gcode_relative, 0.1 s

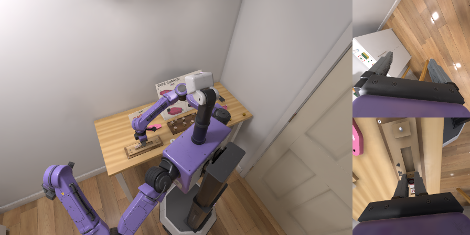R 423 71 61, 0 0 -100, -93 36 0, 19. L 359 589 285, 26 31 -91, -88 -32 -36, 94. Base. Camera -181 445 1142, 42 -50 -76, -73 -68 4

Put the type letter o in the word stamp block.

T1 G91 G1 X0.0 Y0.0 Z0.0 A0.0 B0.0 C0.0 S0.0
